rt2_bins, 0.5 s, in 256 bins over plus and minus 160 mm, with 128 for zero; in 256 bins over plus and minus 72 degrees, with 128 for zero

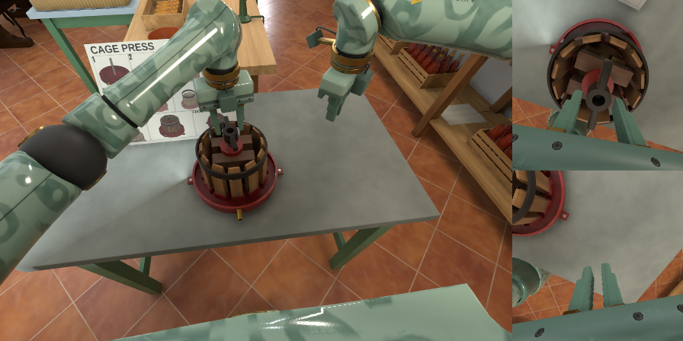R 503 -237 242, 6 -8 -100, 70 -71 10, 13. L 524 0 210, -1 -1 -100, 15 -99 0, 43. Base. Camera 122 -10 593, 57 -8 -82, -13 -99 0

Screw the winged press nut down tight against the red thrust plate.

0 128 128 128 128 128 128 225 121 153 129 128 128 128 255 128 128 128
